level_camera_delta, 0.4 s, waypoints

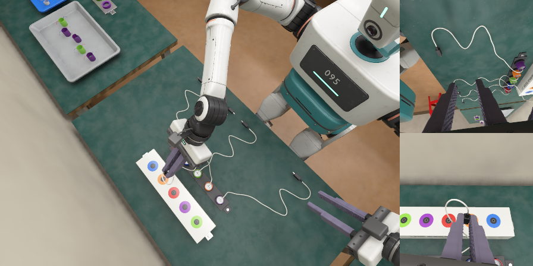R -103 633 96, -48 78 -41, -56 9 82, 11. L 326 625 8, -46 71 54, -77 0 -64, 36. Base. Camera 1562, -1 95 33, 100 1 0

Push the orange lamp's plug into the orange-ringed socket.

R474548496500490515489 L500501500 B500500500
